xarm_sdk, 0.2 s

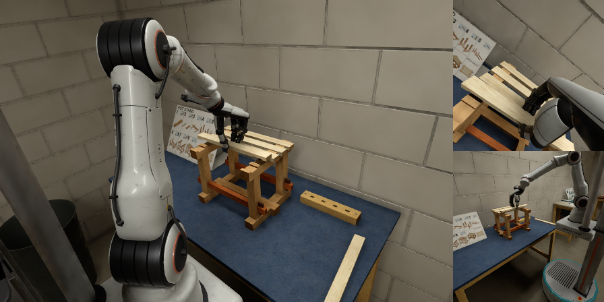R 608 316 316, -1 0 -100, 100 3 -1, 30, tips 21 41 176, 34 92 177, 8 92 178, -14 61 80, -31 59 72. Base. Camera -75 -380 804, 60 64 -47, 69 -72 -10
arm.set_servo_cartesian([608.0, 315.6, 315.8, -179.5, 0.0, 91.7])
arm.set_gripper_position(185)
arm.move_thumb(20.6, 41.3, 175.7)
arm.move_index(33.7, 92.1, 177.5)
arm.move_middle(8.3, 92.4, 177.6)
arm.move_ring(-14.1, 60.9, 79.7)
arm.move_little(-31.0, 59.2, 72.2)
base.move(0.0, 0.0, 0.0)

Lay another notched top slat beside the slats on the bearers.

arm.set_servo_cartesian([607.4, 315.6, 312.5, -180.0, -0.1, 91.6])
arm.set_gripper_position(95)
arm.move_thumb(23.4, 74.4, 164.7)
arm.move_index(31.5, 75.2, 172.3)
arm.move_middle(7.7, 75.9, 171.2)
arm.move_ring(-14.6, 60.5, 79.8)
arm.move_little(-30.3, 58.8, 72.6)
base.move(0.1, 0.0, 0.0)
